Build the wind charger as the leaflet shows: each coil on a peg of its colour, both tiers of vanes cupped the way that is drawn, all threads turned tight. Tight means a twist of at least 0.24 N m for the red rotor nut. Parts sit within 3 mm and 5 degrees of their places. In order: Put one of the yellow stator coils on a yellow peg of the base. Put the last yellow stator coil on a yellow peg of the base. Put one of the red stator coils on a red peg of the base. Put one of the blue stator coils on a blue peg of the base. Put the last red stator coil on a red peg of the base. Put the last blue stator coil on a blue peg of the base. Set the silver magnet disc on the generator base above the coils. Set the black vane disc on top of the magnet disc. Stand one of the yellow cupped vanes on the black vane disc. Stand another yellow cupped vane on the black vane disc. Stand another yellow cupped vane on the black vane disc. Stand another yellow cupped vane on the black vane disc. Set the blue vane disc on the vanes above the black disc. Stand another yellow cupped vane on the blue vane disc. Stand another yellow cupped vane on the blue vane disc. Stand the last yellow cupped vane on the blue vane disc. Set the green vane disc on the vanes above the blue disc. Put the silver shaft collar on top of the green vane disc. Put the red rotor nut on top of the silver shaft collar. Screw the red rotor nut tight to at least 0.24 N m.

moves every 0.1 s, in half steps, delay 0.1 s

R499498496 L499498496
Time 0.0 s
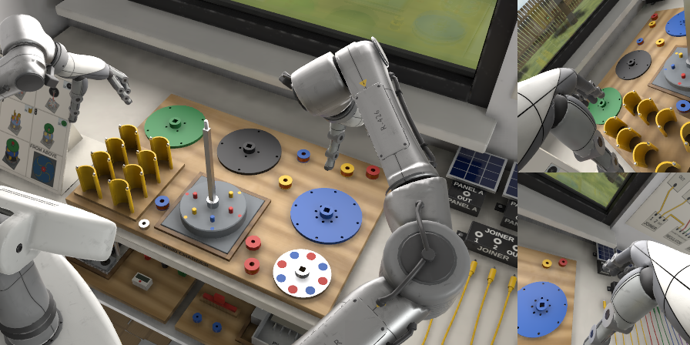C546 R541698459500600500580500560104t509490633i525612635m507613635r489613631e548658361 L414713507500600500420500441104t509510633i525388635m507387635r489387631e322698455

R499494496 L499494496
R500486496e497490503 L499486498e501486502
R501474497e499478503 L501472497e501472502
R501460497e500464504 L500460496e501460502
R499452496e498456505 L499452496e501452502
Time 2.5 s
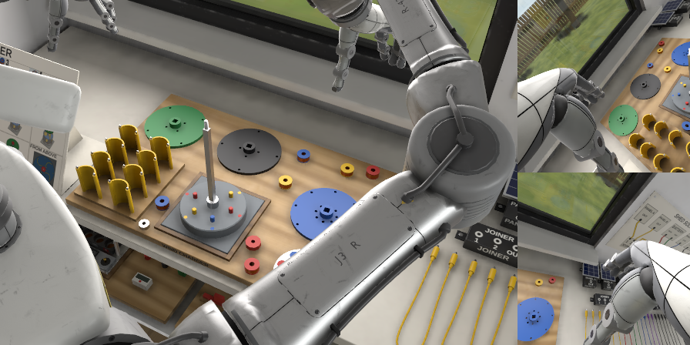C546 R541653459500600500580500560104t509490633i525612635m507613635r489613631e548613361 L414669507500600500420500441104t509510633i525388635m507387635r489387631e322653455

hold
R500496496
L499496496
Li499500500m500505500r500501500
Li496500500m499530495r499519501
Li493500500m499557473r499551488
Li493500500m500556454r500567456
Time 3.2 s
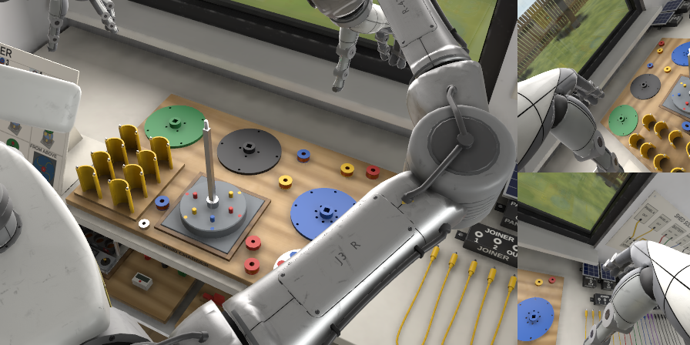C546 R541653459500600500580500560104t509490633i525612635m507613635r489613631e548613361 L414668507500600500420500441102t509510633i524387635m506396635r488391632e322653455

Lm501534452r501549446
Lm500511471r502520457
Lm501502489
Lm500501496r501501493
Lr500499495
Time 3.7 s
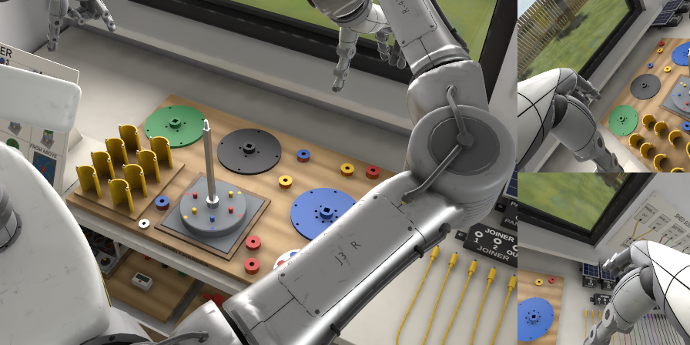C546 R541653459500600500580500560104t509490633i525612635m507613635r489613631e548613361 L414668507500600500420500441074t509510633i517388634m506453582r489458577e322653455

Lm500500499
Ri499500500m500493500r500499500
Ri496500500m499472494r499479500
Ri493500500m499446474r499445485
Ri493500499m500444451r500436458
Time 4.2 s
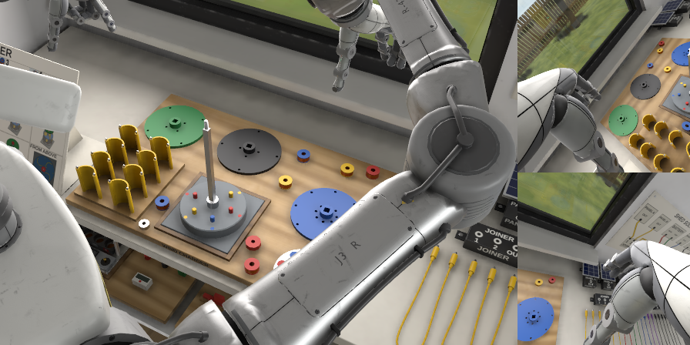C546 R541653459500600500580500560101t509490633i524612635m506603635r488608632e548613361 L414668507500600500420500441074t509510633i517388634m506453580r489457572e322653455

Rm501465457r501454443
Rm501488475r502483456
Rm501497492
Rm500499494r501500494
Rr500500498
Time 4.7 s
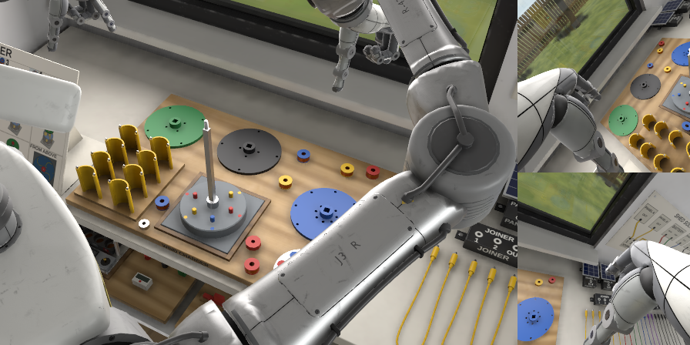C546 R541653459500600500580500560071t509490633i517608636m507547586r489543574e548613361 L414668507500600500420500441074t509510633i517388634m506453580r489457572e322653455

hold
hold
hold
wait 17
L523520493500510500500t500496500i499507501
L550542492500520500500t501493501i499510502
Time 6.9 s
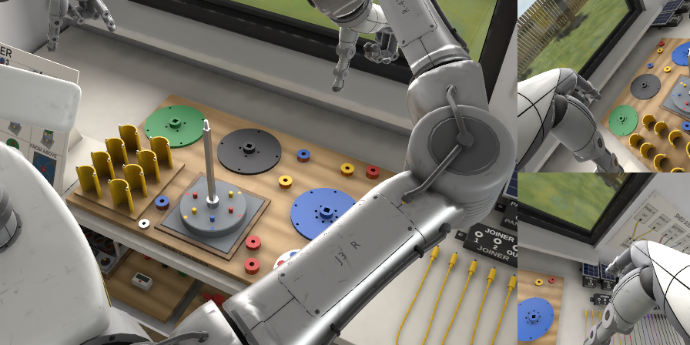C546 R541653459500600500580500560071t509490633i517608636m507547581r489543572e548613361 L414669507500600500419500441073t509510633i517388634m506453580r489457572e322653455

L571562490502528499500t502490501i500512501
L579570489502530499500t501490500i500511500
L585576487501532497500t502489500i500510500
L586576489501534497500t502490500i500510500
L586576489501536497500t502490500i500510500
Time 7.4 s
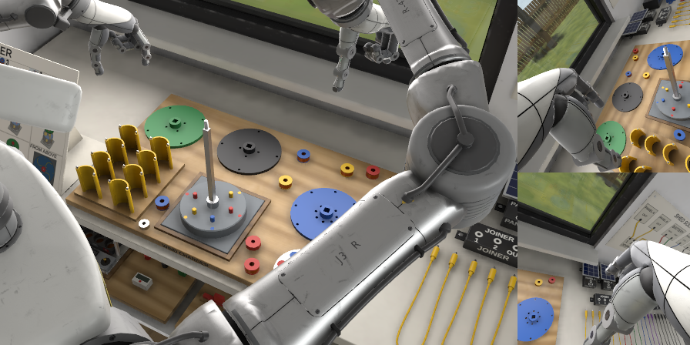C546 R542653459500600500580500560071t509490633i517608636m507547581r489543572e548613361 L433686505499600500407499463050t511495634i516406636m506453580r489457572e328650462

L586576489501536497500t502490500i500511500
Re497502503 L586574491500534496500t502490500i500505500e571484559
Re497500503 L585572494500536496500t501491500i500505500e576532555
L586570495500538496500t500498500i501505499e583580550
L590570494501540497500t500485497i502521496m500500497r500500497
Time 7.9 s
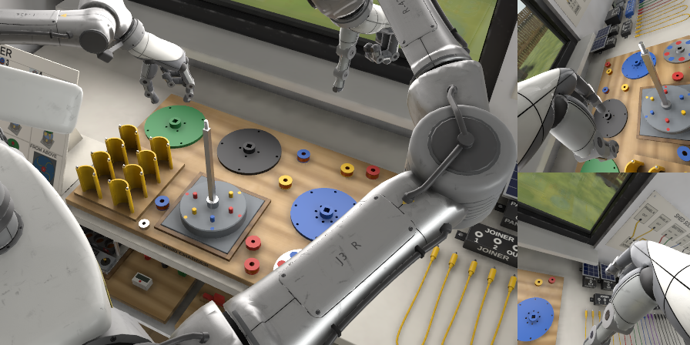C546 R542653459500600500580500560071t509490633i517608636m507547581r489543572e548613360 L455706504500600499400500494029t513481634i516417636m506453580r489457572e344646476

L592572495501540497500t500502500i500502500m501500500r500500499
L593570493501540497500t500500501m500500501r500500501
L593568493501540497500t499505501m500500502r500500502
L591568492501540497500r500500501
L588570490501538497500
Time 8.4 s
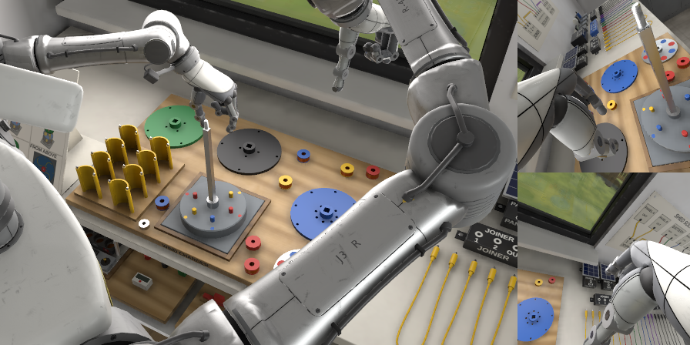C546 R542653459500600500580500559071t509490633i517608636m507547581r489543572e548613360 L478725504501600499404501529026t514479634i517421635m507453581r489457572e369670485

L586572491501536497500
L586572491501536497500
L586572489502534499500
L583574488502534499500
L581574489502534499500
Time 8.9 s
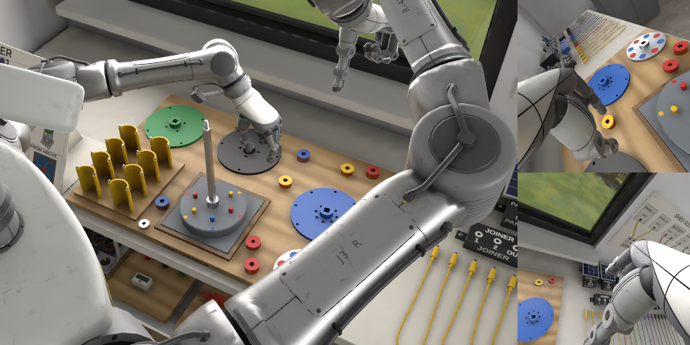C546 R541653459500600500580500559071t509490633i517608636m507547581r489543572e548613360 L501744502501600498419502558026t514479634i517420635m507453581r489457572e399684485

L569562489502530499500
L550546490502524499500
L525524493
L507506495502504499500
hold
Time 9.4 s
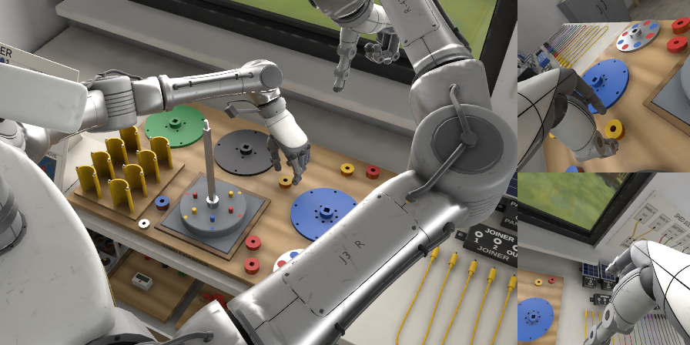C546 R542653459500600500580500559071t509490633i517608636m507547581r489543572e548613361 L514757500501600497432503574026t514479634i517420635m507453581r489457572e425688480

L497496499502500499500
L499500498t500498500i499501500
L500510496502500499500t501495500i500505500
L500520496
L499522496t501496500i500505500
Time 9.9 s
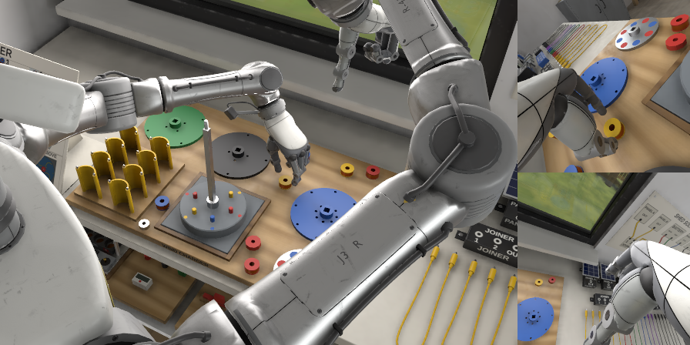C546 R542653459500600500580500560071t509490633i517608636m507547581r489543572e548613361 L514759500502600498433502574022t514476634i516423635m507453580r489457572e425689479

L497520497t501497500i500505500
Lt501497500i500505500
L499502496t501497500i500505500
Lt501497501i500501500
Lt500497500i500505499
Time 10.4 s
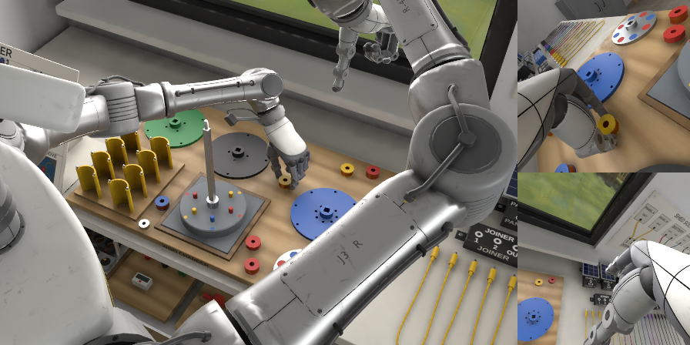C546 R541653459500600500580500560071t509490633i517608636m507547581r489543572e548613361 L514762500502600499433502574016t515472634i516428636m507453580r489457572e427690478

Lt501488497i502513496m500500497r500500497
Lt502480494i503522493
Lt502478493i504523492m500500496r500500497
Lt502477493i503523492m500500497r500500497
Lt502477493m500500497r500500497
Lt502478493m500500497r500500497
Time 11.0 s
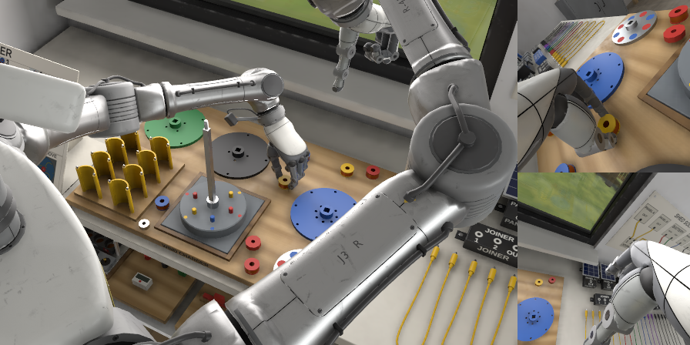C546 R541653459500600500580500560071t509490633i517608636m507547581r489543572e548613361 L514762500502600499433502574013t515471634i517430635m507453576r489457568e427690478

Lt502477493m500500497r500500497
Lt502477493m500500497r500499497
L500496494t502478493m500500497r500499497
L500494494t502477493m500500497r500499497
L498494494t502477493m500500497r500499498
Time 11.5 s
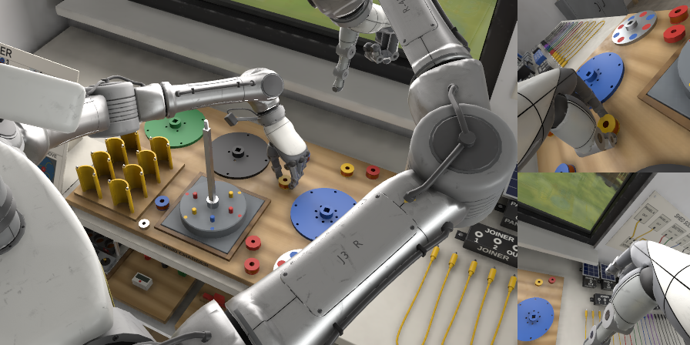C546 R541653459500600500580500560071t509490633i517608636m507547581r489543572e548613361 L514762500502600499433502574013t515471634i516430635m507453572r489456563e427690478

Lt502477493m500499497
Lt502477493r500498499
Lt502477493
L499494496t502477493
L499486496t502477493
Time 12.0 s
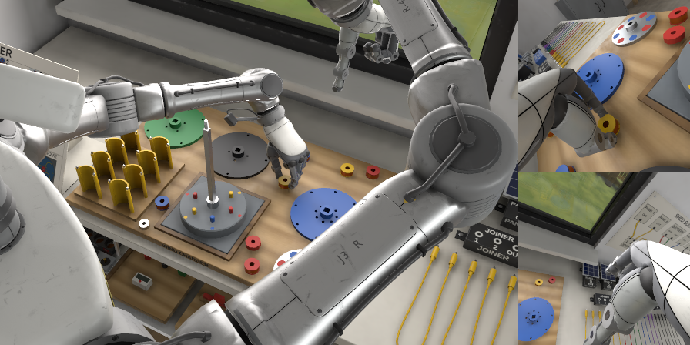C546 R541653459500600500580500560071t509490633i517608636m507547581r489543572e548613361 L514762500502600499433502574014t515471634i516430635m507452568r489454560e426690478

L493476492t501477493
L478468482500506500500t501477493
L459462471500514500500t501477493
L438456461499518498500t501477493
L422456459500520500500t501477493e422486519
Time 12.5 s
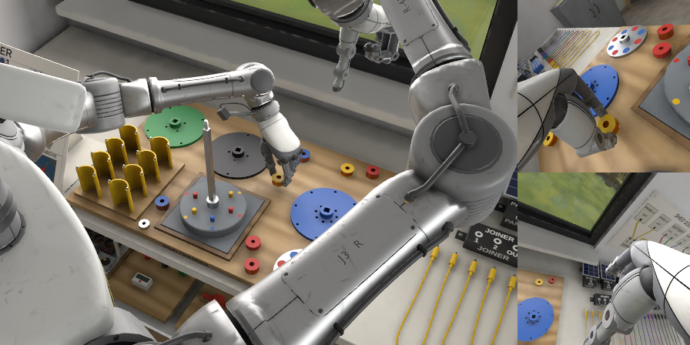C546 R542653459500600500580500560071t509490633i517608636m507547581r489543572e548613361 L509756496502600499437502578014t515471634i516430635m507452568r489453560e419690480

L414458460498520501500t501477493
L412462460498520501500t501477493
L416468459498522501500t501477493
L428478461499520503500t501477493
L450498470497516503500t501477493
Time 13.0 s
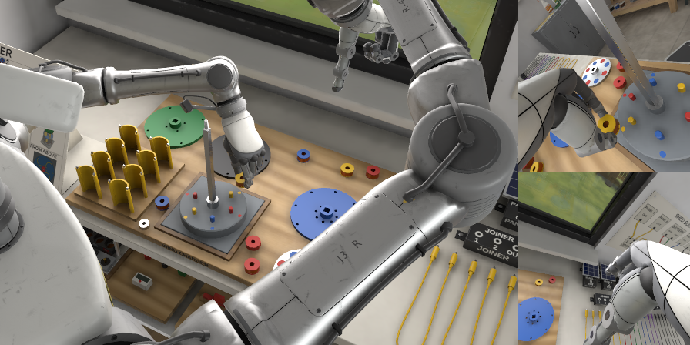C546 R541653459500600500580500560071t509490633i517608636m507547581r489543572e548613361 L488746486502600499452502588014t515471634i516430635m507452568r489453560e397686484

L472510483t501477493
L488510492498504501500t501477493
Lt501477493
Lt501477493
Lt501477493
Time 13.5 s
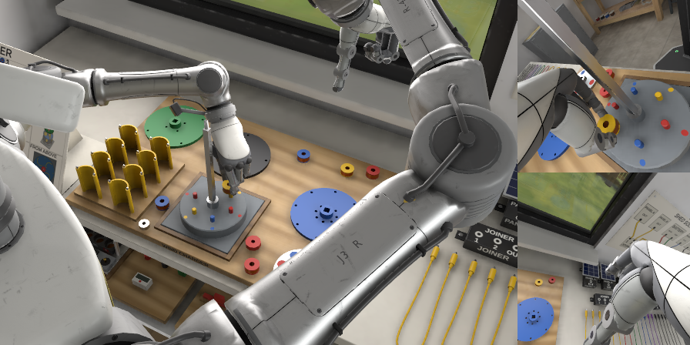C546 R542653459500600500580500560071t509490633i517608636m507547581r489543572e548613361 L482748483501600498457503590014t515471634i516430635m507452568r489453560e392685484

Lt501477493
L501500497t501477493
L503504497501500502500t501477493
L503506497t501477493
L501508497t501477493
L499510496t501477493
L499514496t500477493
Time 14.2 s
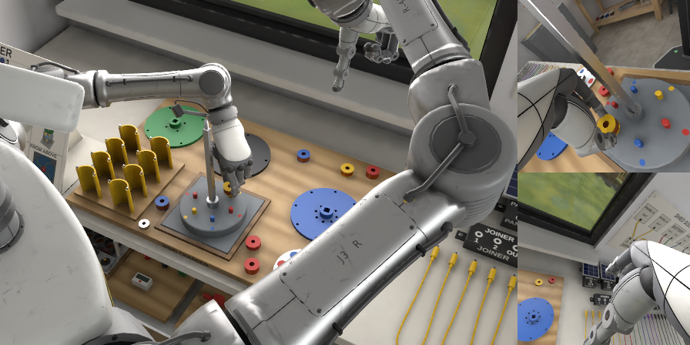C546 R542653459500600500580500560071t509490633i517608636m507547581r489543572e548613361 L483749483500600498457502590014t515471634i516430635m507452568r489453560e393686484

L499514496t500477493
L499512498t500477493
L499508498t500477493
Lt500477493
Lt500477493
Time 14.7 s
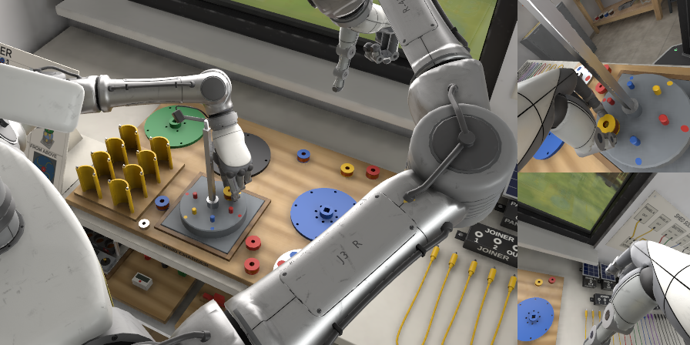C546 R541653459500600500580500560071t509490633i517608636m507547581r489543572e548613361 L483753483500600498457502590014t515471634i516430635m507452568r489453560e393688483

Lt500477493
Lt500477493
L499498498t500477493i504522493
Lt500486496i502514496
Lt500498500i500502500
L499496496t500501500i499500500
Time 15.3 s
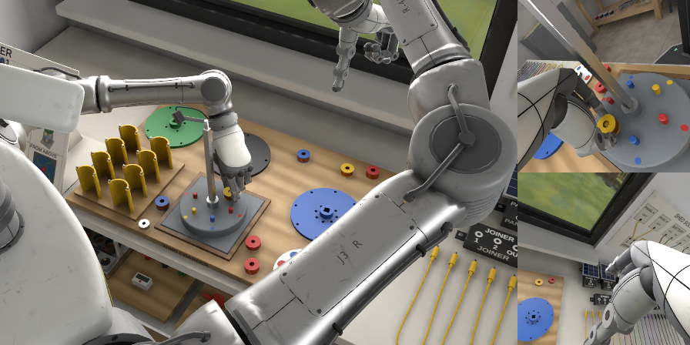C546 R541653459500600500580500560071t509490633i517608636m507547581r489543572e548613361 L483753483500600498457502590014t515471634i516430635m507452568r489453560e393688483

Li500499500
Lt500501500
L499496498i500499500
Lt499504500i500497500
Lt499507499i500492499m500501505r500502504
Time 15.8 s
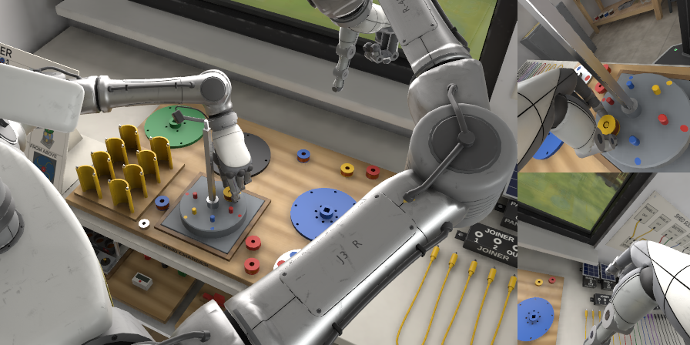C546 R541653459500600500580500560071t509490633i517608636m507547581r489543572e548613361 L483753483500600498457502590018t515473634i516427636m507452568r489453560e393688483

L499486496t499505500m500501506r500503507
L500462496i500495500m500500507r500502508
L504434494502498499500m500500507r500501506
L514410486502492499500m500500506r500500504
L526402473499486498500
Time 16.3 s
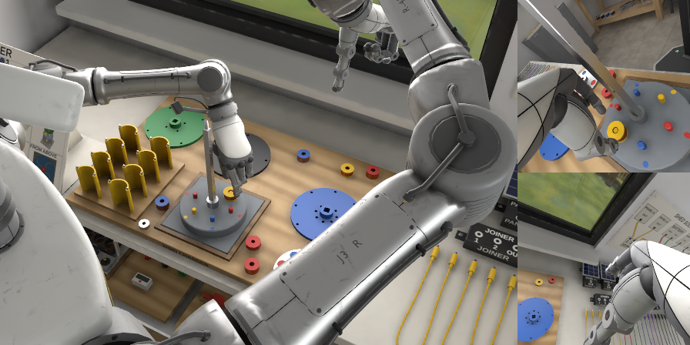C546 R541653459500600500580500560071t509490633i517608636m507547581r489543572e548613361 L483744483501600499456501590027t514479634i516419635m507453577r489456569e392685484

L547410459499478498500e511474513
L559428448501470497500r500500501
L568448442503464497500
L569468440502460495500
L568484442502460495500
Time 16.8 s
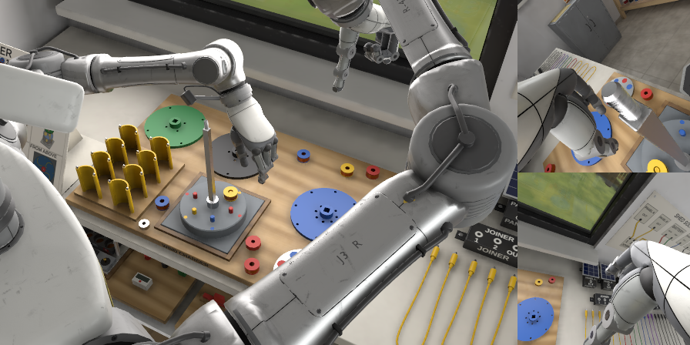C546 R542653459500600500580500560071t509490633i517608636m507547581r489543572e548613361 L497726472502600501436501577027t514479634i516419635m507453580r489456571e394680487

L565496446502460495500
L562506449504460494500
L559512452504462494500
L556518455505462496500
L552524461505460496500
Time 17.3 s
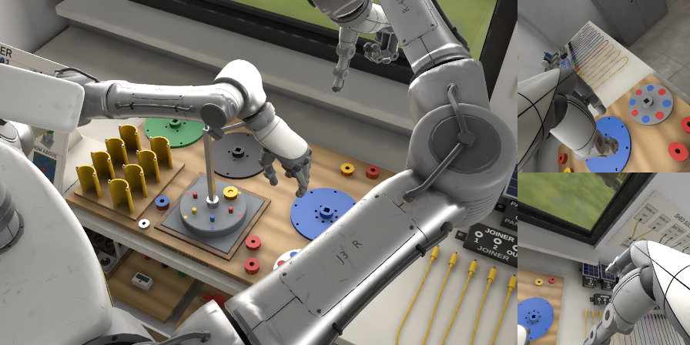C546 R541653459500600500580500560071t509490633i517608636m507547581r489543572e548613361 L513726460505600504413502550027t514479634i516419635m507453580r489456571e403688483

L549528466506460498500
L545532472507460497500
L543532477507460497500
L539534485507460497500
L538536492506460500500
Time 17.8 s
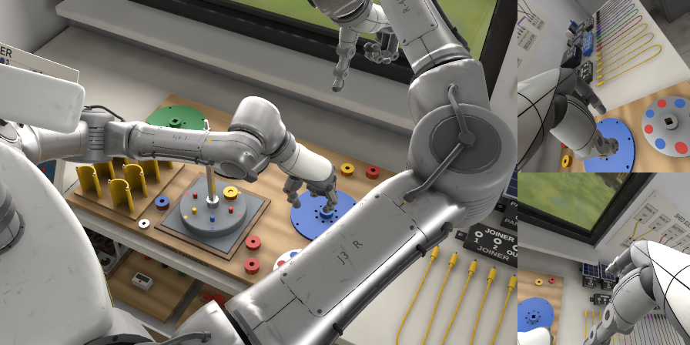C546 R541653459500600500580500560071t509490633i517608636m507547581r489543572e548613361 L526733453504599510401502517027t514479634i516419635m507453580r489456571e414702472

L536538499506460500500
L533538509506460500500
L532536518506460500500
L530534527507460502500
L529532536507460502500
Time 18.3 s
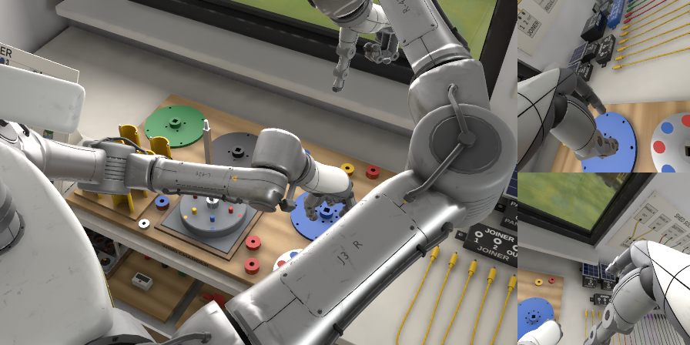C546 R541653459500600500580500560071t509490633i517608636m507547581r489543572e548613361 L535742456500599514402502482027t514479634i516419635m507453580r489456571e424712460

L528530545507460502500
L529528555507460502500
L527526565508460504500
L526522576508460504500
L525518584508460504500
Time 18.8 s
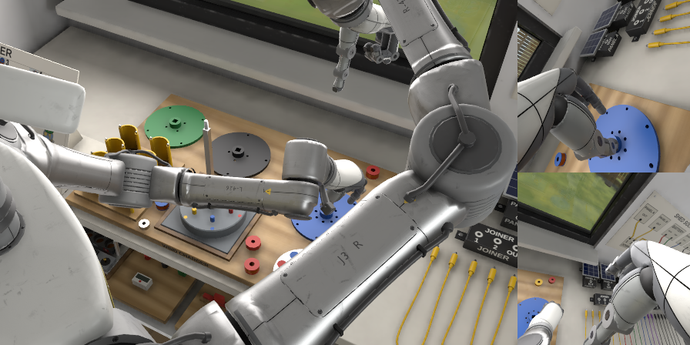C546 R542653459500600500580500560071t509490633i517608636m507547581r489543572e548613361 L542749470492598517414502449027t514479634i516419635m507453580r489456571e435713453

L526514591506462504500
L526514597506462504500
L526514603506460504500
L523516607506462504500
L521518601505466502500
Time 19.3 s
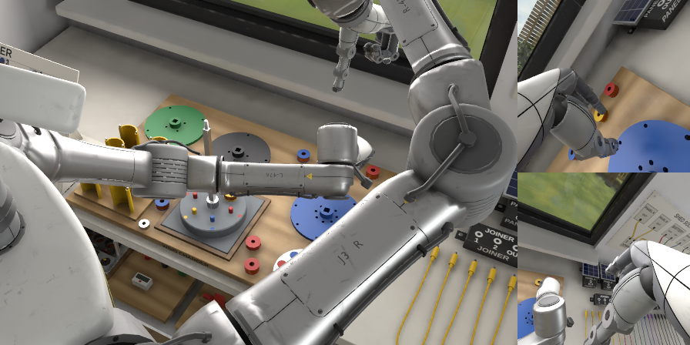C546 R542653459500600500580500560071t509490633i517608636m507547581r489543572e548613361 L549753494483597516436502423027t514479634i516419635m507453580r489456571e452705450

L514520582505472502500
L507518557503480501500
L497508527503490501500
hold
hold
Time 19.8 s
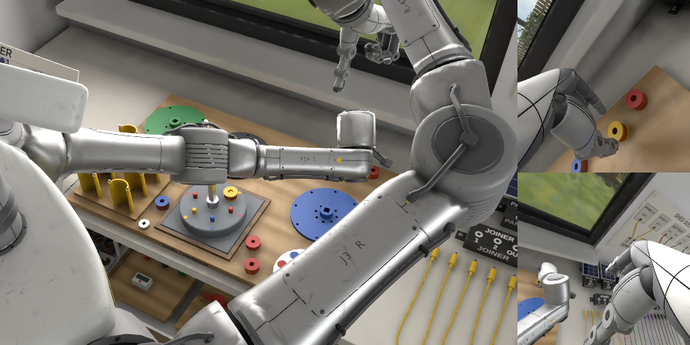C546 R542653459500600500580500560071t509490633i517608636m507547581r489543572e548613361 L553757510478597514451502413026t514479634i516419635m507453580r489456571e471690445

hold
L495498498
Lt500498500i500501500
L493506494t501495500i500505500
L490518491t501494500
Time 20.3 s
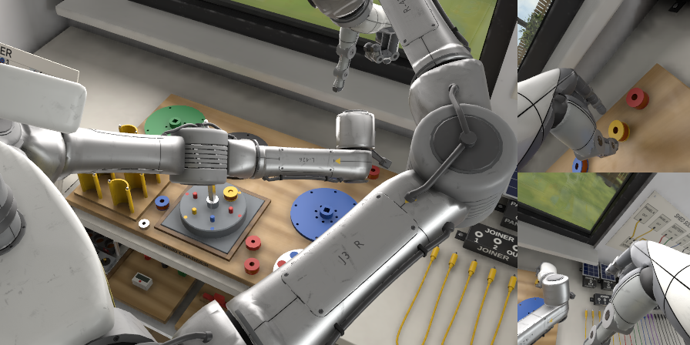C546 R542653459500600500580500560071t509490633i517608636m507547581r489543572e548613361 L552757511478596515451502413025t514478634i516420635m507453580r489456571e471690445

L490524491500502500500t501495500i500505500
L493522494t501495500i500506500
L494512496t500500499
Lt500501500i500506500
Lt500496499i500504499
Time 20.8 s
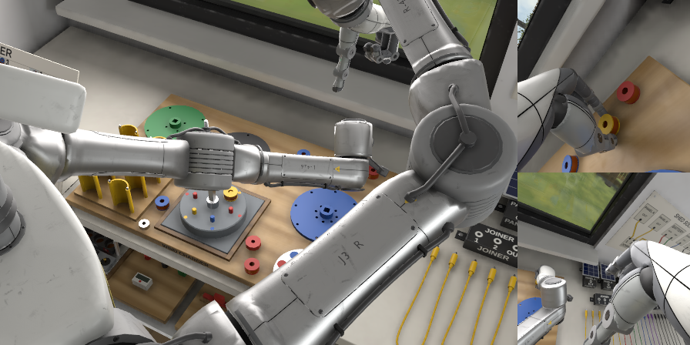C546 R542653459500600500580500560071t509490633i517608636m507547581r489543572e548613361 L552763510478596515450502413017t515473634i516427636m507453580r489456571e473689442

Lt501487497i501510497m500500498r500500498
Lt502479495i503516495m500500496r500500497
Lt502475493i503520493r500500497
Lt502476493i503520493m500500497r500500497
Lt502476493i503521493m500500497r500500497
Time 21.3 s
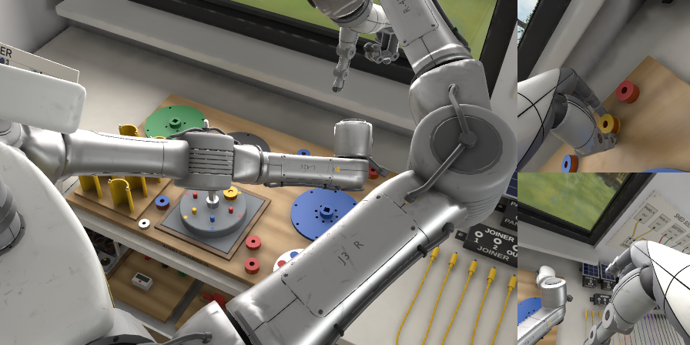C546 R541653459500600500580500560071t509490633i517608636m507547581r489543572e548613361 L552763510478596515450502413014t515471634i516429635m507453576r489456568e473689442

Lt502477493m500500497r500500497
Lt502476493m500500497r500500497
Lt502476493m500500497r500499497
Lt502477493m500500497r500499497
Lt502477493m500500497r500499497
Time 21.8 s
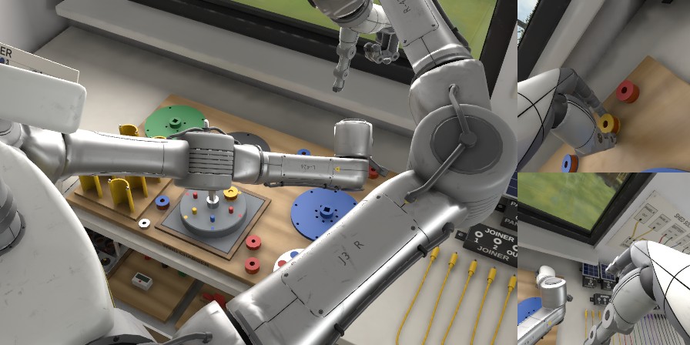C546 R542653459500600500580500560071t509490633i517608636m507547581r489543572e548613361 L552763510478596515450502413014t515471634i516429635m507452572r489456564e473689442

Lt502477493m500500497
Lt502477493m500499498r500499498
Lt502477493
Lt502477493r500498499
Lt502477493
Lt502477493
Lt502477493
Lt502477493
L493488494t502477493
L495478493t502477493
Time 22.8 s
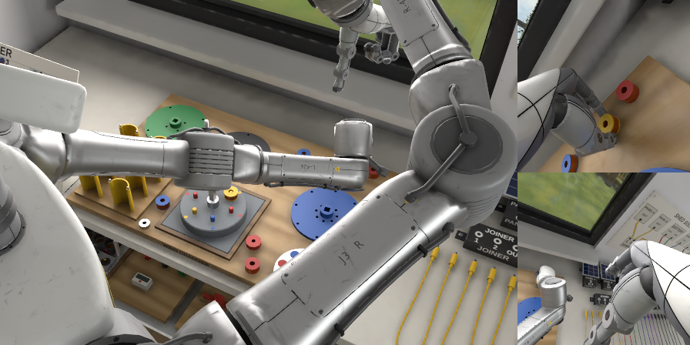C546 R542653459500600500580500560071t509490633i517608636m507547581r489543572e548613361 L552763510478596515450502413014t515470634i516429635m507452568r489453560e473689442

L504466477502506499500t502477493
L517460455500514500500t502477493
L522462428500526500500t502477493e469528514
L522464406500534500500t502477493
L505470400500540500500t502477493
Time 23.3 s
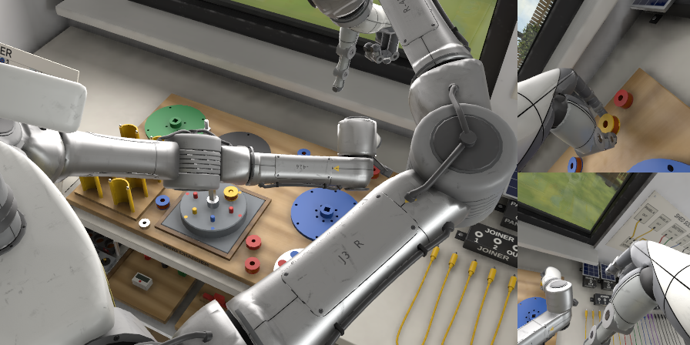C546 R542653459500600500580500560071t509490633i517608636m507547581r489543572e548613361 L556756502480597517442503418014t515471634i516429635m507452568r489453560e466695446

L489474402498540501500t502477493
L466478408498540501500t502477493
L450480412498540501500t502477493e424544520
L431482419498542501500t502477493e411540525
L419482421499542503500t502477493e405536527
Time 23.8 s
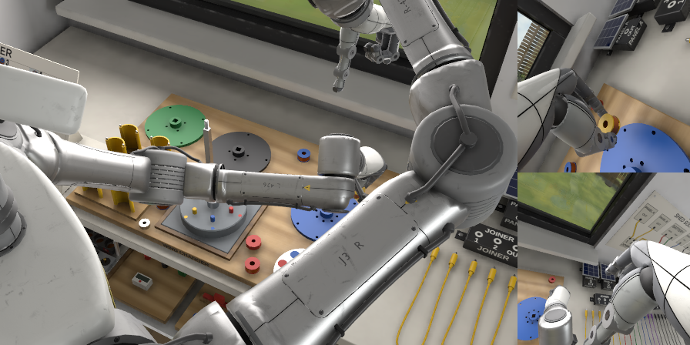C546 R542653459500600500580500560071t509490633i517608636m507547581r489543572e548613361 L552749479488596523418504443014t515471634i516429635m507452568r489453560e448708450

L409482428499540503500t502477493e401530527
L403484434499538503500t502477493e399522527
L396484441498538501500t501477493e395514527
L394486446498538501500t501477493e394506529
L390486452499538503500t501477493e392496532
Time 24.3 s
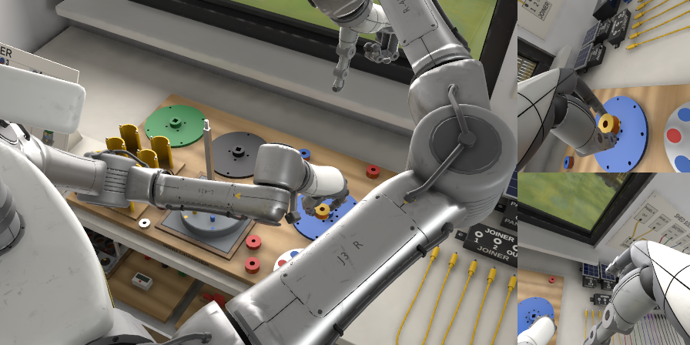C546 R541653459500600500580500560071t509490633i517608636m507547581r489543572e548613361 L529745461497596527403504475014t515471634i516429635m507452568r489453560e421716456

L389486456499538503500t501477493e390484533
L386488464499540503500t501477493
L386488470499540503500t501477493
L386488481499540503500t501477493
L390488492499540503500t501477493
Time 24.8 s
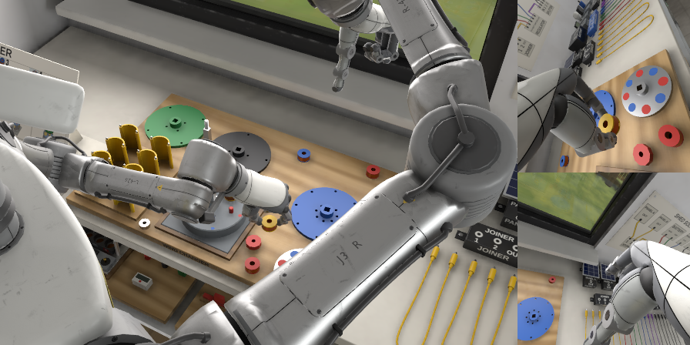C546 R541653459500600500580500560071t509490633i517608636m507547581r489543572e548613361 L501741451506596527401503509014t515471634i516429635m507452568r489453560e391712464

L394492508499540503500t501477493
L402492524498540501500t501477493
L409496543498540501500t501477493
L417500559499540503500t501477493
L429514574499538503500t501477493
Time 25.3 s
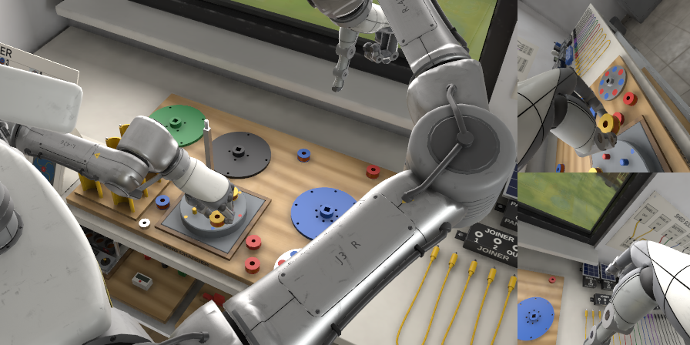C546 R541653459500600500580500560071t509490633i517608636m507547581r489543572e548613361 L475739454514596523410503544014t515471634i516429635m507452568r489453560e361687474

L444526583498534501500t501477493
L464538569498524501500t501477493
L482544543500512500500t501477493
L494532517t501477493
L498512505t501477493
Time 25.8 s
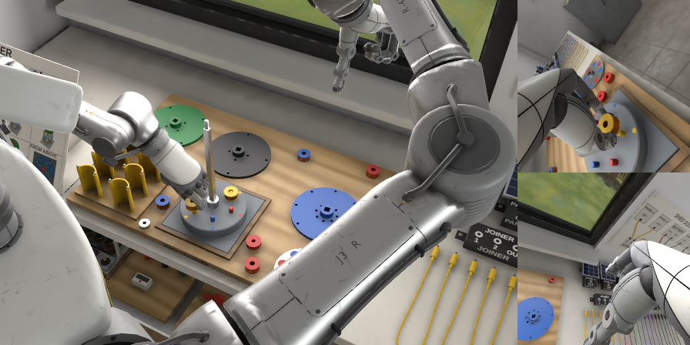C546 R542653459500600500580500560071t509490633i517608636m507547581r489543572e548613361 L463747470519597518424503565014t515471634i516429635m507452568r489453560e357660482

Lt501477493
L499498496t501477493
Lt501477493
L501500497t501477493
L504502499t501477493
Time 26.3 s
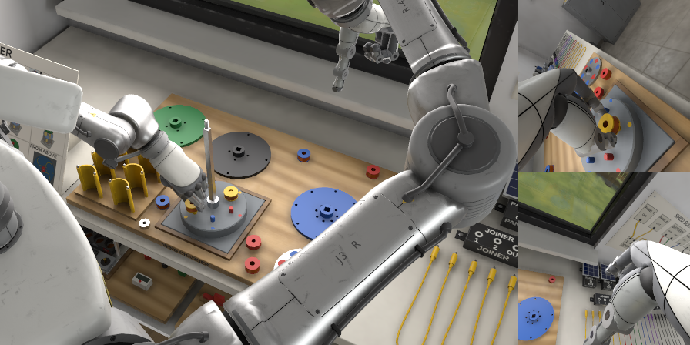C546 R541653459500600500580500560071t509490633i517608636m507547581r489543572e548613361 L463749471519597518424503565014t515471634i516429635m507452568r489453560e358661483

L503502497t501477493
L501502497t501477493
L499506496t501477493
L499512496t501477493
L499514496t501477493
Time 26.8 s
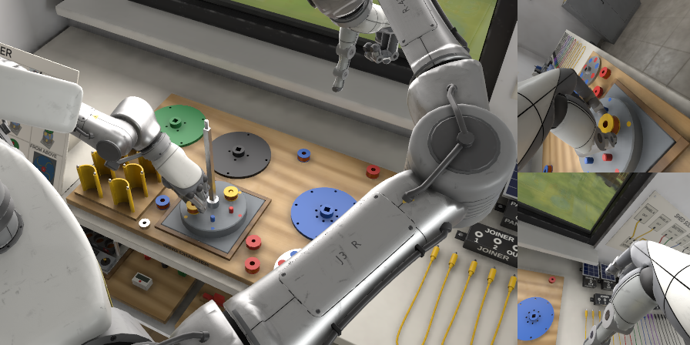C546 R541653459500600500580500560071t509490633i517608636m507547581r489543572e548613361 L463751471519597518424503565014t515471634i516429635m507452568r489453560e358662482

L499514498t501477493
L499510498t501477493
L499506498t501477493
Lt501477493
Lt501477493
Lt500477493
